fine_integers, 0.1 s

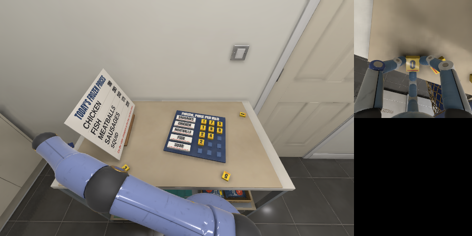R 299 586 25, 1 0 -100, -9 -100 0, 31, tips 0 -25 146, 20 12 146, -20 11 145. Base. Camera 21 152 681, 70 1 -71, 1 -100 0
29883,58625,2547,31341,-1443,87,3125,0,-2473,14575,2031,1172,14565,-1987,1098,14512,0,0,0

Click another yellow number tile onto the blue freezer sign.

29494,57967,4496,31387,-691,572,1626,0,-1838,14339,1216,664,14244,-1302,718,14227,-3,-13,0
